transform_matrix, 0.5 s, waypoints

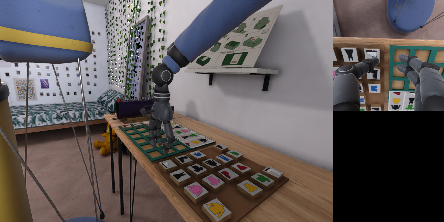R 344 -308 815, 1 0 -100, 21 98 0, 51, tips 0 -38 176, 15 36 178, -15 36 178. Camera -17 -719 1083, 66 71 -23, 74 -68 4
matrix: -0.978 0.206 0.007 0.344 0.206 0.979 0.003 -0.308 -0.007 0.004 -1.000 0.815; gripper: 0.051; thumb: 0.000 -0.038 0.176; index: 0.015 0.036 0.178; middle: -0.015 0.036 0.178

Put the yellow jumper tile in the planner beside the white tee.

matrix: -0.975 0.221 0.003 0.312 0.221 0.975 -0.003 -0.491 -0.003 -0.002 -1.000 0.815
